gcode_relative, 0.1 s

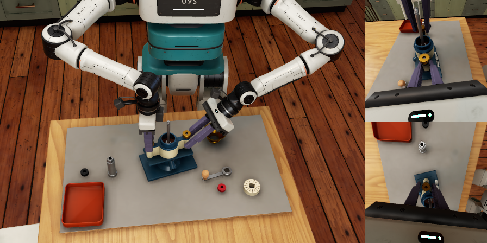R 464 -132 150, -1 0 -100, -100 6 0, 37. L 424 -7 104, 23 -71 -66, -95 -30 0, 22. Base. Camera 1342 -95 1254, -66 5 -75, 4 100 3

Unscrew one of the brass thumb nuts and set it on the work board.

T1 G91 G1 X0.3 Y-0.1 Z0.0 A-0.1 B-0.2 C-2.2 S0.0
T2 G91 G1 X0.0 Y0.0 Z0.0 A0.0 B0.0 C0.0 S0.5
